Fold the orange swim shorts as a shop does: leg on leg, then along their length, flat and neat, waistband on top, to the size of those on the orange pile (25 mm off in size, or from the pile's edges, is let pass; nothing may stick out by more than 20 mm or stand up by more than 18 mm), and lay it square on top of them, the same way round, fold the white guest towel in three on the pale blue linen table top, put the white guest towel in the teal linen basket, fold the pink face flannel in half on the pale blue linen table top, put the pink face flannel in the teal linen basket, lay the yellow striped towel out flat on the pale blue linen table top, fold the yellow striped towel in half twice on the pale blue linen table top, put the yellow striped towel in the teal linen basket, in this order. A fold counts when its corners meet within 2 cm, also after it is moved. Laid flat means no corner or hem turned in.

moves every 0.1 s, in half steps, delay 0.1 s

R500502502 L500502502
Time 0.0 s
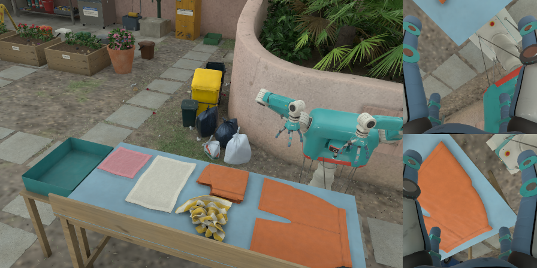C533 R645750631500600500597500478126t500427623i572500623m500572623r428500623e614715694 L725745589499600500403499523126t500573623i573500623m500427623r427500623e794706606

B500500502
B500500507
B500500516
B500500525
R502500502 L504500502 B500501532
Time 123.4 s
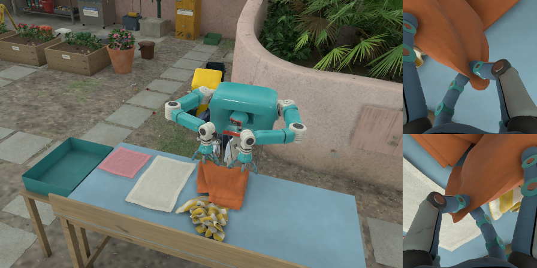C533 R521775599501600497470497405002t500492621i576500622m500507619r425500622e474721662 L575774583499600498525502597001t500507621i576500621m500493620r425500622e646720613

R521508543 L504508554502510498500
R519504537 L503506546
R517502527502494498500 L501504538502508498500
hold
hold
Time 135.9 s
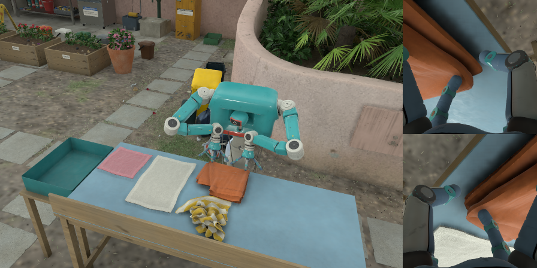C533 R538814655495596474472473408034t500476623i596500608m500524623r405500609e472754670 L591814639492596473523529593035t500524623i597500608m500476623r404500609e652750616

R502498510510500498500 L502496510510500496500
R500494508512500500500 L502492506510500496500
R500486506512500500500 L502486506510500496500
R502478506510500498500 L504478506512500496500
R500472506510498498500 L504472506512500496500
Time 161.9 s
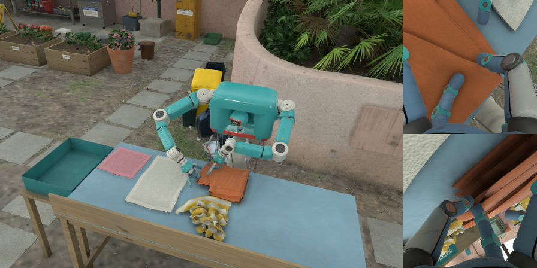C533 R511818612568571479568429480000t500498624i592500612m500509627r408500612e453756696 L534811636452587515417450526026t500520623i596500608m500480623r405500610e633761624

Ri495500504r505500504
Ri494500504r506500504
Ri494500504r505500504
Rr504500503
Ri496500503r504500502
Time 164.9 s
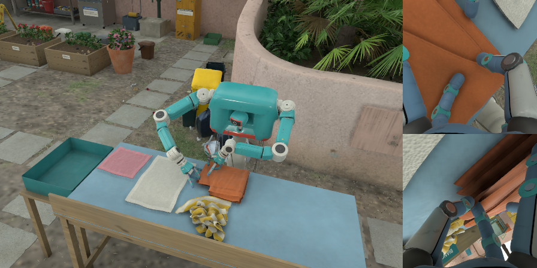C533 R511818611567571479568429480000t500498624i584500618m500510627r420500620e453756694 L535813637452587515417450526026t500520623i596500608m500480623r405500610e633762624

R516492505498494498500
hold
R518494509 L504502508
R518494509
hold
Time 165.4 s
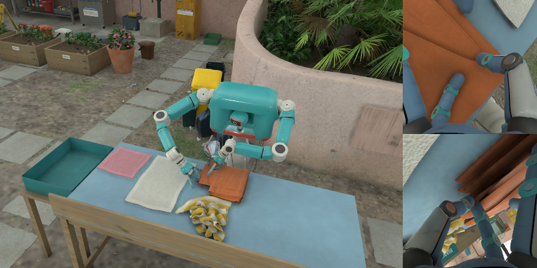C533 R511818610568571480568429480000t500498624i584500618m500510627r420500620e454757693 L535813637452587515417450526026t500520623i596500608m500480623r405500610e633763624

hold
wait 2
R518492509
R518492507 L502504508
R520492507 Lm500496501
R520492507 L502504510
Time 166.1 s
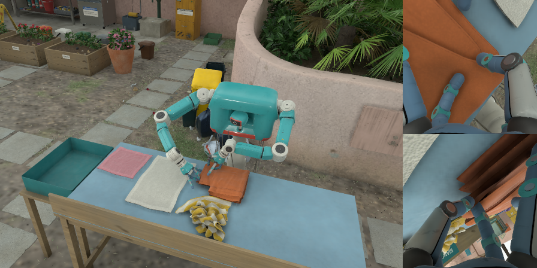C533 R511818609568571479568429480000t500498624i584500618m500510627r420500620e454757693 L535813638452587515417450526026t500520623i596500608m500481623r405500610e633763624

R520492507
R520492505
L502504508
R520490507 Lm500497501
R520490507 L504504510
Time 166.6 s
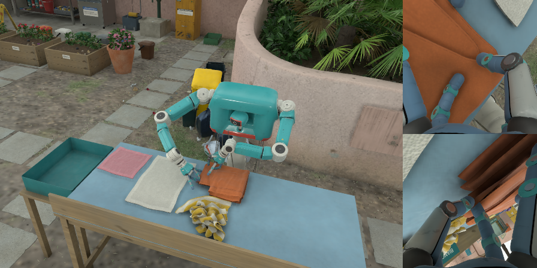C533 R511818608568571479568429480000t500498624i584500618m500510627r420500620e455757692 L535813638452587515417450526026t500520623i596500608m500480623r405500610e633763624

hold
R522492509
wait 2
R520490511
hold
Rt500524481m500460466 L502502506
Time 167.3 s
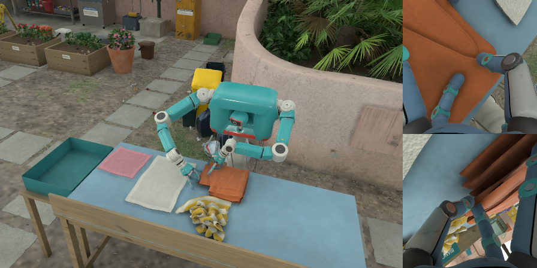C533 R511818607568571479568429480000t500498624i584500618m500510627r419500620e455757691 L535813639452587515417450526026t500520623i596500608m500480623r405500610e633763624

R520492513t500516487i504500497m500469476 L502498506
R520494513t500500496i509500493m500488490r492500494 L502494506
R518496513t500488500i508500494m500503496r487500491 L500490506
Rt500487501m500505497 L500488506
R518494515t500487501m500507498 L502486506
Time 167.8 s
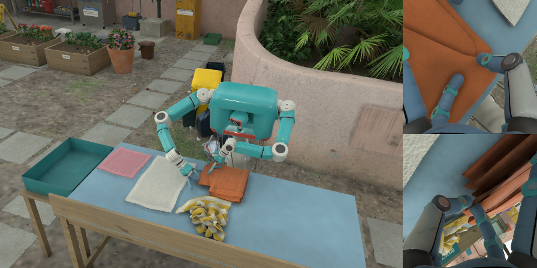C533 R510818607567571479568429480004t500492622i589500615m500509623r413500616e455757692 L535812639453587515417450526028t500520623i596500608m500479624r405500610e633762624

R520494515t500495500i503500497m500505500r496500497 L502486506m500501500
Rt500499500i503500497m500502501r497500497 L502488506m500502499
Rt500502500i504500497r497500497 L500490506
Ri504500497r497500497 L502494506
Rr498500498 Lm500501500
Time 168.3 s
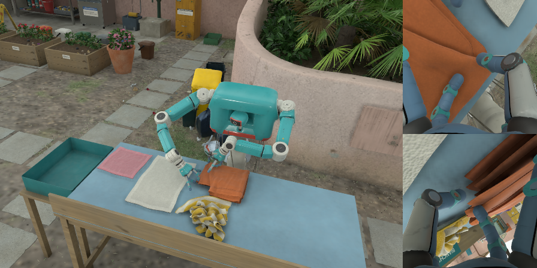C533 R509819607568571479568429480017t500485623i591500613m500515623r408500612e455758692 L535808639452587515417450525027t500520623i596500608m500479623r405500610e633760623

Ri503500497r496500496
Ri503500497
R522492513i503500497
R518492515 L502498504
R514490516 L504492504
R509490518 L506486504
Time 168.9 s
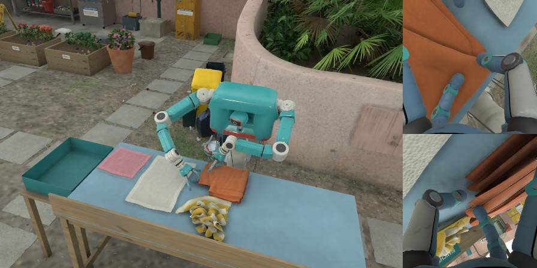C533 R509819607568571479568429479016t500486623i593500612m500515623r408500612e455758692 L536807638452587515417450525026t500520623i596500608m500480623r405500610e633760623

R505490518496492498500 L506482502
R507490518 L506480502
R509490518 L506480502
R511488518 L508480502
R513488518 L508480502
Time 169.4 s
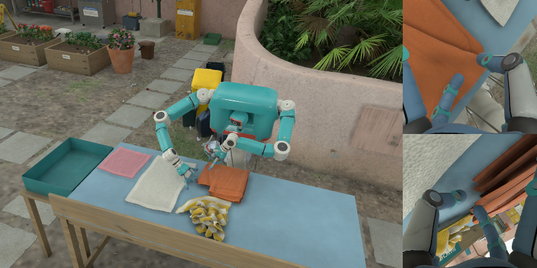C533 R505819609568571479568429481016t500486623i593500611m500515623r408500612e454758694 L537802637452587515417450526026t500520623i596500608m500480623r405500610e634757621

R515486518 L506482502
R513482520 L506482502
R513478520 L506480502
R515476522498496500500 L506478502e500500500
R515474522 L506480502
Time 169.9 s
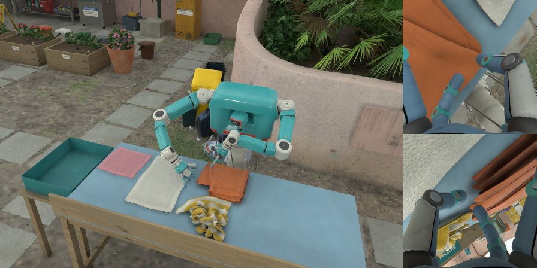C533 R502816610568571479568429480016t500486623i593500611m500515623r408500612e452756696 L538796636452587515417450526026t500520623i596500608m500480623r405500610e635754620

R515474520e521502459 L506482502
R517476517 L506484502
R517480517 L504490504
L502496504
hold
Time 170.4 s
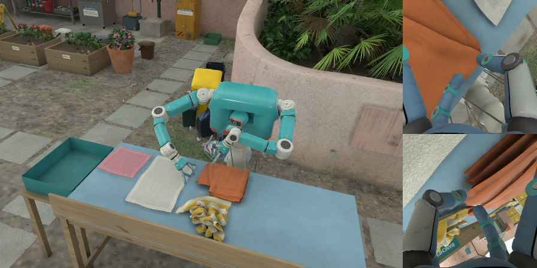C533 R502812612567571479568429480016t500486623i593500611m500515623r408500612e450752699 L540792636453587515417450526026t500520623i596500608m500480623r405500610e636752619

hold
hold
hold
B500500497
B500500491
B500500481
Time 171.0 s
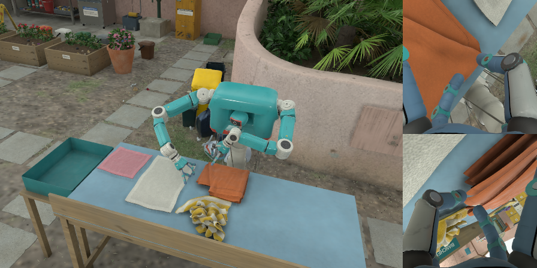C533 R502812613567571479568429480016t500486623i593500611m500515623r408500612e450752699 L539792635453587515417450526026t500520623i596500608m500480623r405500610e636752619

B500500470
R512496512 L498502508 B500501462
R514494512 B501501454
B501501446
R514494510 B500502438
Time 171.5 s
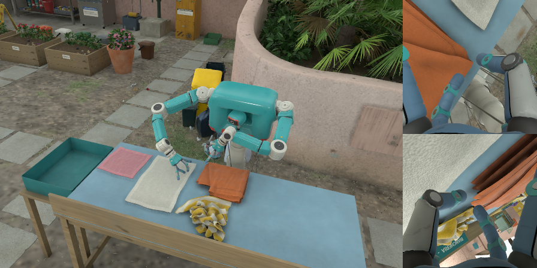C533 R491812622565571473566429474016t500486623i593500611m500515623r408500612e448752711 L531791641454587520420450534026t500520623i596500608m500480623r405500610e627752616

B500503431
R512496514498496498500 B500501427
R493506516 L483506517 B501499423
R488510510500502498500 B502497418
R498502506 B505494415
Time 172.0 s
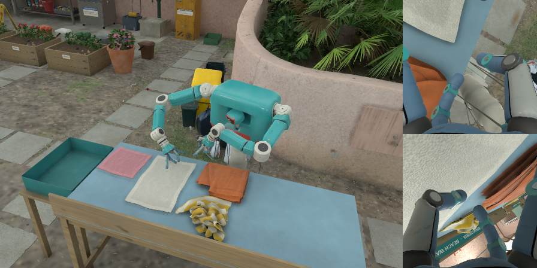C533 R475812647558570459558429460016t500486623i593500611m500515623r408500612e452753742 L517792656460587530430450551026t500520623i596500608m500480623r405500610e604752611

R498502504 B506491415
R490506506498502500500 L494504508 B507487419
R494504506 B505484426
R492502502500502500500 B503479433
R469518483 L472514485 B501475438
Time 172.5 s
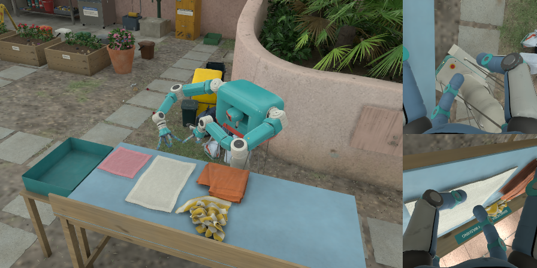C533 R463809686540571442543429444016t500486623i593500611m500515623r408500612e470754782 L507790681470587540451450572026t500520623i596500608m500480623r405500610e568752609

L478512487502500498500 B502474413
B505470422
B505463446
B503460447
R484510495 B503457449
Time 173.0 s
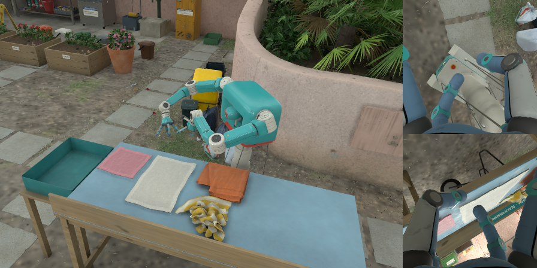C533 R459810724519571432522429433016t500486623i593500611m500515623r408500612e496755808 L499790705485587548477450583026t500520623i596500608m500480623r405500610e537752618

B502458443
B502456446
B502452460
B501450464
B500449466
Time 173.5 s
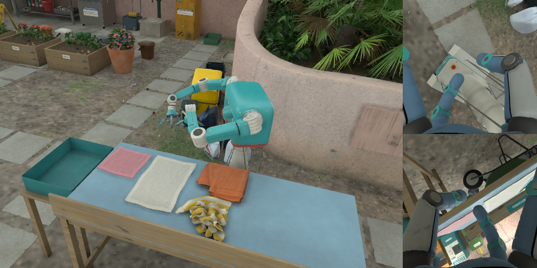C533 R462812754502571429503429429016t500486623i593500611m500515623r408500612e520756825 L496792726498587550498450587026t500520623i596500608m500480623r405500610e513752633

B500447472
B499445480
R496504502 B499443486
B498442487
B498441492
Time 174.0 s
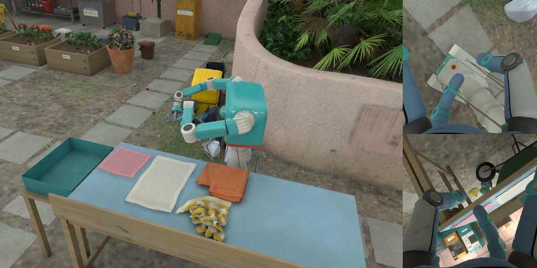C533 R468812772491571430492429430016t500486623i593500611m500515623r408500612e537756833 L497792738506587549511450586026t500520623i596500608m500480623r405500610e499752644

L498502504500498500500 B498439502
B496439502
B499439502
R500502502 B507439500
B518439510
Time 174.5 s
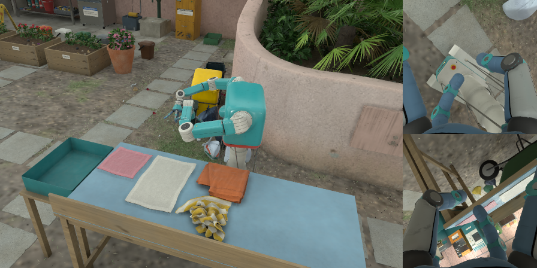C533 R469811775488571430490429430016t500486623i593500611m500515623r408500612e541756834 L497791741507587549513450586026t500520623i596500608m500480623r405500610e495752647

L492506502 B527439516
B536440520
B544440521
B550441522
B556442522
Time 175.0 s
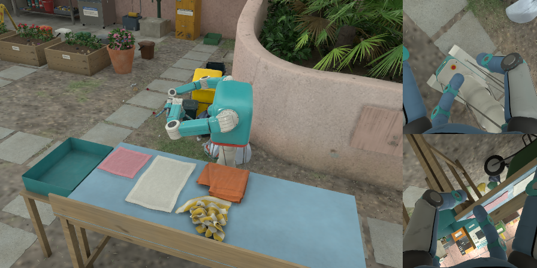C533 R448811780487571430489429430016t500486623i593500611m500515623r408500612e525756837 L476791745508587549515450586026t500520623i596500608m500480623r405500610e475752651

B561444522
R498504502 B563445522
B564446522
B564447523
B561448523
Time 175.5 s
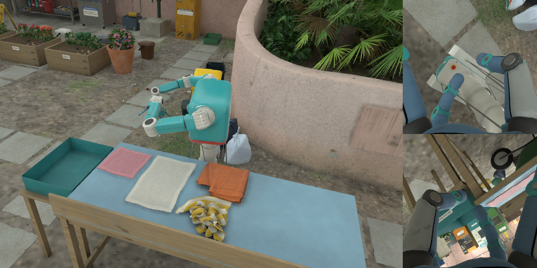C533 R413812784487571431489429430016t500486623i593500611m500515623r408500612e491756842 L441792749508587549515450585026t500520623i596500608m500480623r405500610e441752656

L500502502 B557449523
B552450523
B546451523
B538451523
B528452523
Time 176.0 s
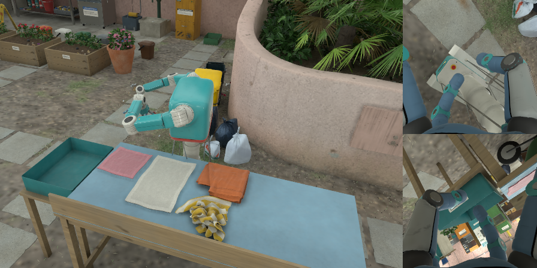C533 R383812788487571431489429430016t500486623i593500611m500515623r408500612e460756846 L411792753508587549515450585026t500520623i596500608m500480623r405500610e410752660

B518452523
B508452524
B500452526
B497452528
B495455516
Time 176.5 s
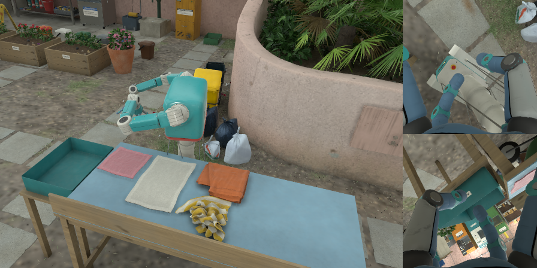C533 R372811783491571430493429430016t500486623i593500611m500515623r408500612e445756846 L402792750505587549510450586026t500520623i596500608m500480623r405500610e402752658

B494456516
B494456525
R502500498 B494458524
B495460531
B495461542
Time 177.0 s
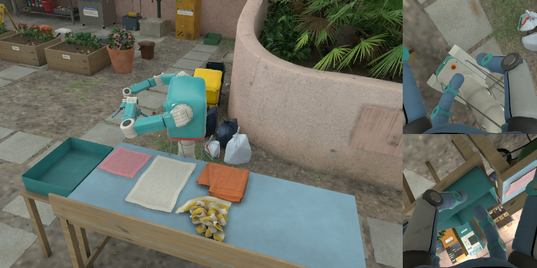C533 R366812773499571429499429429016t500486623i593500611m500515623r408500612e434756842 L399792742501587550501450587026t500520623i596500608m500480623r405500610e409752650

R512496498 B494462553
R514494494 L514496496 B495464565
B497466570
R510492494500498502500 B494465580
R506498494 B485462579
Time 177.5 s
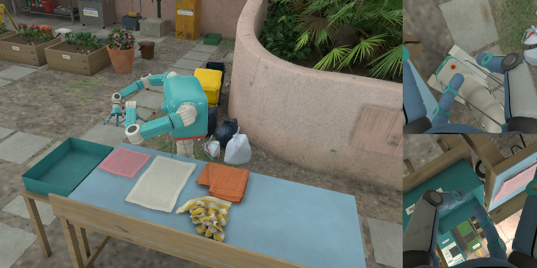C533 R357812745513571430514429431016t500486623i593500611m500515623r408500612e412754831 L395792722491587549484450585026t500520623i596500608m500480623r405500610e423752633

L512498508 B482461581
B483460584
B484459581
B485456576
B487456579
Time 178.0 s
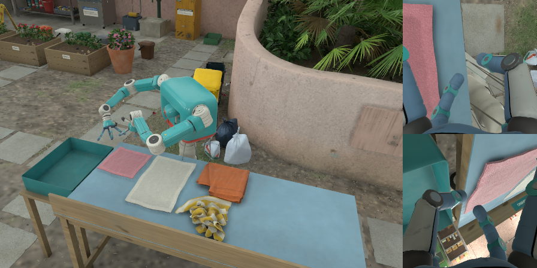C533 R360812702533571438534430438016t500486623i593500611m500515623r408500612e386754800 L403792691477586545459450576026t500520623i596500608m500480623r405500610e456752615

B498460588
B499460593
B489456581
B493458568
R515486532 B503466576
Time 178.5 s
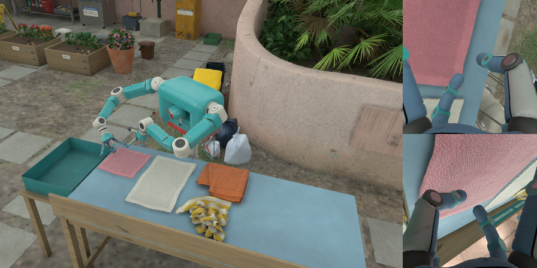C533 R371813670550570450550429450016t500486623i593500611m500515623r408500612e370755768 L416792673466587536439450562026t500520623i596500608m500480623r405500610e492753613

B498465591
B485462585
B493468554
B498475531
R499508480 B500477534
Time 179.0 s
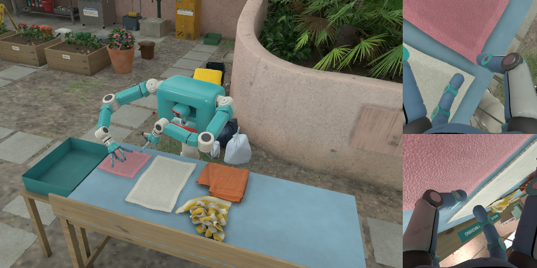C533 R393810642562570465563429469016t500486623i593500611m500515623r408500612e361754730 L435790658456587522424450543026t500520623i596500608m500480623r405500610e524753617

B502477543
B503476539
R514492508500500502500 B502477536
B502478531
B504479529
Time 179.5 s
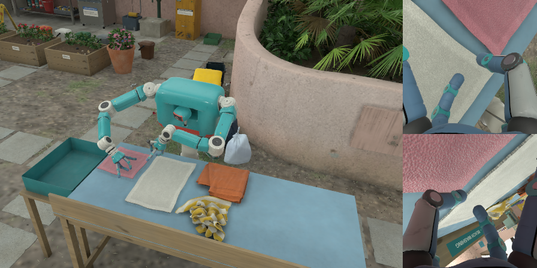C533 R405813623566571475566430474016t500486623i593500611m500515623r408500612e361754713 L444793642453586520419449530026t500520623i596500608m500480623r405500610e540753622

B505479527
B504478523
R513504482
L502500506
hold
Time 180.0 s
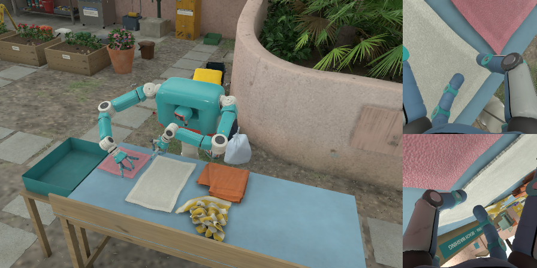C533 R408812622567571477567429477016t500486623i593500611m500515623r408500612e361753709 L447792643453586517418450528026t500520623i596500608m500480623r405500610e544753623

hold
hold
hold
hold
hold
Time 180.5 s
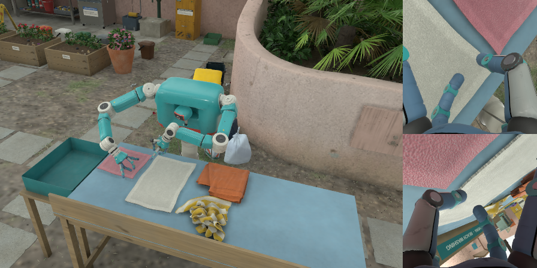C533 R409812621567571478567429479016t500486623i593500611m500515623r408500612e362753706 L448792643453587516418450527026t500520623i596500608m500480623r405500610e546753624

hold
R508498504502504502500t500497500m500502500 L508502500500502500500t500501500m500499500 B500500500
R508492514504508502500t500494500m500506500 L510500508498506498500
R509488518506512504500 L512498510496510498500
R514488516508514506500 L516502503496510496500
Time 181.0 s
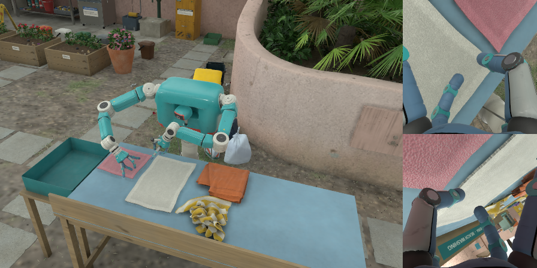C533 R411811622566572477567430475023t500482623i593500611m500518623r408500612e361752706 L449791644454587516418451530028t500521623i596500608m500479623r405500610e547753624

R517488517508516506500 L518502505496512496500
R517486521510520506500 L520500507494514496500
R521484525512522508500 L524502507492516494500
R523484527512524508500 L526504507492518494500
R523486527514526508500 L526504507494518494500
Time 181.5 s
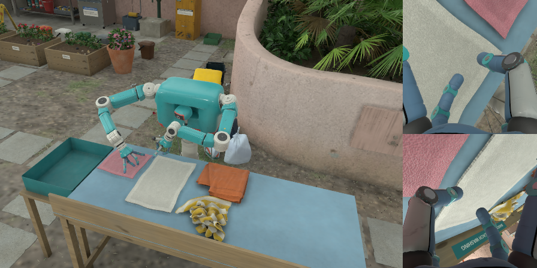C533 R415807627558577473564437457028t500480623i593500611m500521623r408500612e358746709 L454792644460590517421456543028t500521623i596500608m500479623r405500610e548750623

R523488529514526508500 L528504507494518494500
R525488529514524508500 L530504507492518494500
R525492529514524510500 L530504509492518494500
R525492529514526510500 L530506509494518492500
R525494531514526508500 L532506507494518492500
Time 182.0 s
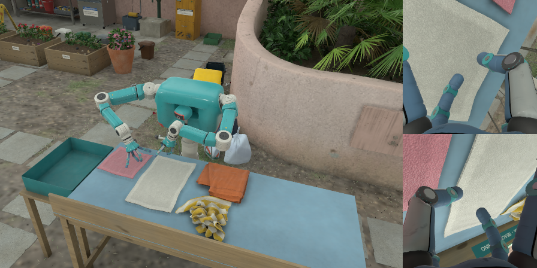C533 R420804634545584470556447436028t500480623i593500611m500521623r408500612e357738709 L461793646467593517428464559028t500521623i596500608m500479623r405500610e551748621

R527496531514526508500 L532506509492520494500
R527496531514526508500 L532506509492520494500
R527496533516524507500 L534508509492518494500
R527498533514524508500 L534508509494518494500
R527500531512526508500e511502472 L534508509494518494500
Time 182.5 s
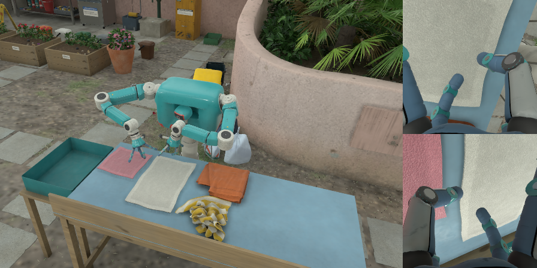C533 R425802641533590472541460418028t500480623i593500611m500521623r408500612e357737707 L470794647476596516437472573028t500521623i596500608m500479623r405500610e554746620

R527502531514526508500e511506472 L536508509492518494500
R529502533514524506500 L536508509492518494500
R529502533514524506500 L534510509494518492500
R527506533514524508500 L536512509494518492500
R527508533514526508500 L540514509492518494500
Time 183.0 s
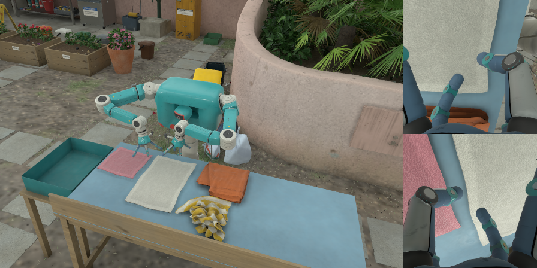C533 R431802649521595477522472407028t500480623i593500611m500521623r408500612e360738701 L479797649484598513450481584028t500521623i596500608m500479623r405500610e557744620

R529508535514526508500 L540516511492518494500
R531510535514524508500 L542520513492518494500
R531512535514524508500 L542522511494518494500
R529512535514524508500 L544524511494518492500
R529512535514524508500 L546526511492518492500
